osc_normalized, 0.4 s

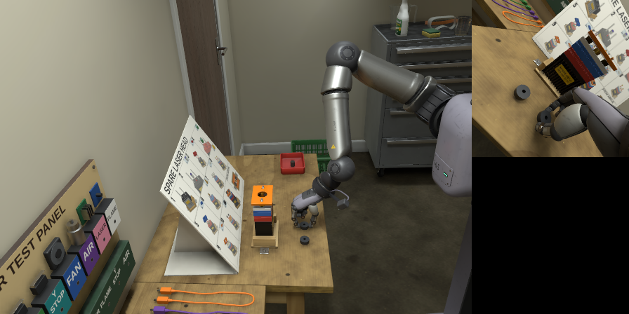R 442 -76 15, 0 0 -100, 99 -14 0, 12, tips 13 22 105, 12 56 106, 5 37 62, -9 34 56. Base. Camera 586 770 734, 3 -87 -49, -100 2 -10

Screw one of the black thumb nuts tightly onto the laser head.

[0.000, 0.000, 0.000, 0.000, 0.000, 0.000, 1.00, 0.006, 0.055, -0.024, 0.011, -0.058, -0.023, -0.001, 0.002, -0.022, 0.000, 0.000, -0.020, 0.000, 0.000, 0.000]
